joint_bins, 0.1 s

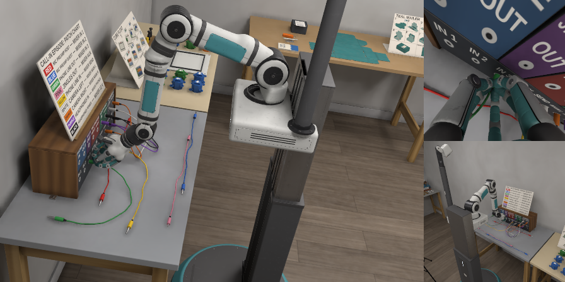R joints -10 63 112 11 -41 107, 639 72 71, 71 0 -70, -21 -95 -22, 5, tips 0 -10 145, 9 -3 144, 4 7 144, -7 12 146, -12 -6 147. Torso joints 908. Camera 221 1493 1169, 0 -84 -55, -99 -8 13

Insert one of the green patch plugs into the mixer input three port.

128 128 129 128 127 128 0 128 123 131 134 126 132 132 133 132 124 133 132 123 126 132 128
